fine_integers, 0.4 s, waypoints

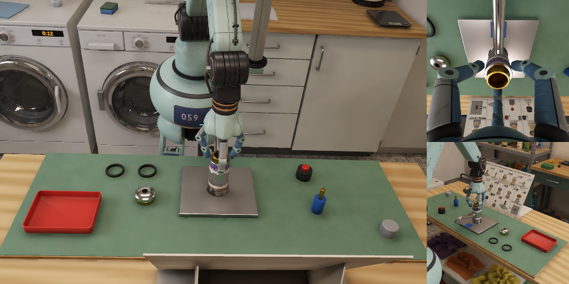R 434 64 132, 0 -1 -100, 50 87 -1, 55, tips 0 -35 147, 30 17 147, -31 18 147. Base. Camera 1176 -7 764, -79 5 -62, 3 100 5
43356,6381,13165,-8061,-30337,111,5501,0,-3542,14651,3009,1743,14674,-3143,1818,14662,0,0,0

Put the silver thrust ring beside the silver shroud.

43357,6381,13165,-8048,-30265,23,3487,0,-2978,14651,2397,1369,14555,-2565,1476,14533,20,52,3
